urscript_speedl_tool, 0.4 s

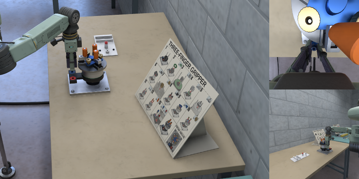R -254 1049 1649, -1 100 0, 18 0 -98, 15. Base. Camera 1139, 1 58 81, 100 -3 0

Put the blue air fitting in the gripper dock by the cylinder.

speedl(in_tool([0.000, 0.002, 0.025, 0.00, 0.00, 0.00]), a=5)
rq_move(237)
set_base([0.000, 0.000, 0.000])
